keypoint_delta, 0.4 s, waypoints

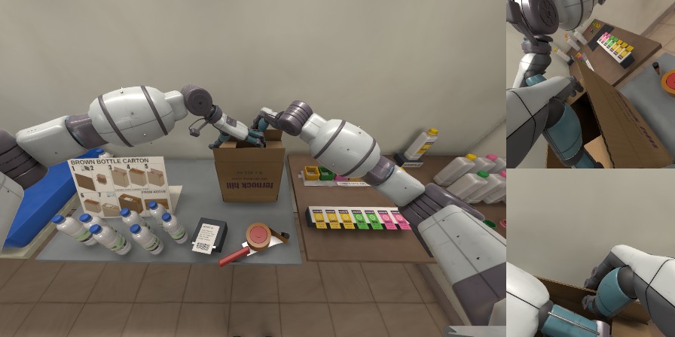R 8 422 637, -49 85 20, 2 -22 98, 0, tips 23 44 152, 33 62 155, 9 63 153. L -67 446 548, -4 97 25, -100 -3 -3, 119, tips 21 44 131, 30 -158 131, 5 -160 132. Base. Head 0 46. Camera 1532, 0 72 70, 100 0 0

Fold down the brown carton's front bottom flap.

R499510503502502499502502499t500513496i498491497m499494497 L443443478484491491482510495t501500500i500500500m500500500 B500500500 E501500
